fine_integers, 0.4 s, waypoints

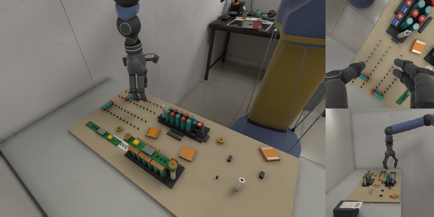R 690 -674 114, -3 2 -100, 92 38 -2, 75, tips 0 -49 177, 15 48 178, -15 48 178. Base. Camera 1147 -312 529, -64 -37 -67, -46 88 -5
69025,-67366,11436,-17241,-25820,-19,7467,0,-4949,17662,1517,4761,17811,-1517,4774,17810,0,0,0

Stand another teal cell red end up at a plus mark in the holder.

66789,-75121,8356,-22869,-21446,-68,7468,0,-4975,17663,1517,4769,17815,-1517,4776,17790,-1,-2,1
